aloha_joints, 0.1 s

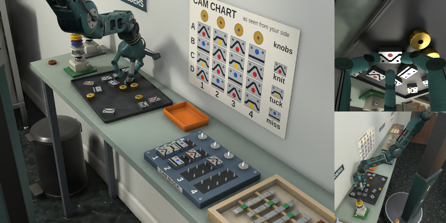R joints -72 26 51 -5 -43 -149, 202 475 25, -25 6 -97, -65 -75 13, 32, tips 0 -28 152, 24 14 152, -15 9 148. Torso joints 824. Base. Camera 462 -976 729, -7 86 -50, 100 7 -1
[-1.255, 0.458, 0.898, -0.079, -0.752, -2.603, 0.22, 0.000, -0.028, 0.152, 0.024, 0.014, 0.152, -0.015, 0.009, 0.148, 0.824, 0.000, 0.000, 0.000]

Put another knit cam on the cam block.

[-1.255, 0.435, 0.999, -0.073, -0.829, -2.611, 0.13, 0.000, -0.023, 0.150, 0.019, 0.010, 0.149, -0.019, 0.011, 0.150, 0.824, 0.000, 0.000, 0.000]
